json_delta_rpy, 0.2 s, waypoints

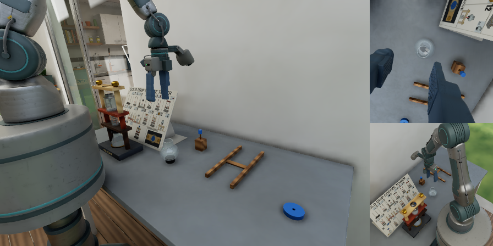R 379 -228 276, 0 1 -100, 99 -16 0, 56. Base. Camera -196 -686 423, 79 51 -34, 52 -85 -7

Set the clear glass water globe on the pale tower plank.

{"arm": {"position": {"x": 1.1, "y": -15.9, "z": -55.4}, "rotation": {"roll": -0.6, "pitch": -0.1, "yaw": 0.0}}}
